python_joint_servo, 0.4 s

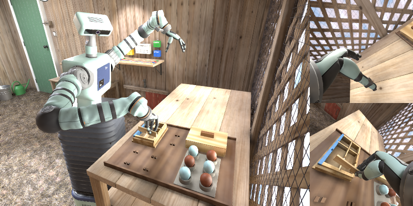R joints 26 81 -16 111 120 -71 -10, 459 -304 92, -1 0 -100, 55 84 -1, 0, tips 12 31 104, 18 41 105, 4 44 105. L joints 127 56 -79 91 123 -105 96, 544 110 387, 0 1 -100, -100 0 0, 81, tips 13 10 103, 18 -89 104, 3 -90 105. Torso joints 239. Base. Camera 580 -972 550, -14 90 -42, 99 14 -2
right.servo_j([0.448, 1.411, -0.277, 1.939, 2.099, -1.242, -0.178])
right.gripper.move(0.000)
right.move_thumb(0.012, 0.031, 0.104)
right.move_index(0.018, 0.041, 0.105)
right.move_middle(0.004, 0.044, 0.105)
left.servo_j([2.217, 0.983, -1.372, 1.594, 2.141, -1.834, 1.681])
left.gripper.move(0.081)
left.move_thumb(0.013, 0.010, 0.103)
left.move_index(0.018, -0.089, 0.104)
left.move_middle(0.003, -0.090, 0.105)
torso.move(0.239)
base.move(0.000, 0.000, 0.000)

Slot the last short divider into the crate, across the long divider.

right.servo_j([0.618, 1.273, -0.397, 1.921, 2.177, -1.409, -0.294])
right.move_thumb(0.015, 0.048, 0.098)
right.move_index(0.017, 0.034, 0.102)
right.move_middle(0.004, 0.041, 0.103)
left.servo_j([2.219, 0.983, -1.373, 1.596, 2.143, -1.835, 1.684])
